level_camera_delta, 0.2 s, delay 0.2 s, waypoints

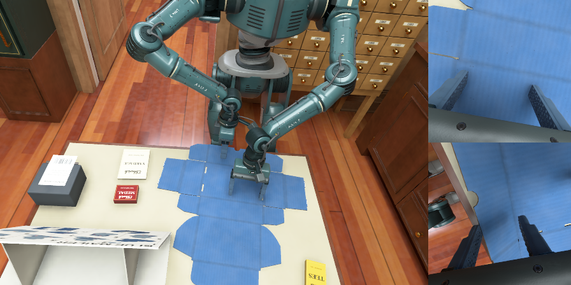R 98 754 658, 0 100 -10, -12 -10 -99, 54. L 170 792 500, -4 96 -28, -99 0 15, 90. Base. Camera 809, 6 74 67, 100 -8 0

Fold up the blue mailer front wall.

R500515520497500500498 L502520508504502498501 B500500500
